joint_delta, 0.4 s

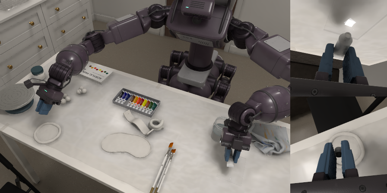R joints 107 65 -38 65 -134 63 34, 1016 -410 139, 70 -16 -70, -22 -98 1, 13. L joints 105 81 -55 98 64 -76 -122, 857 335 87, 44 10 -89, -22 98 1, 19. Torso joints 21. Camera 1417 254 849, -65 -31 -69, -44 90 0

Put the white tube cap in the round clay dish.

R500500500500500500500497 L460488492442546524446498
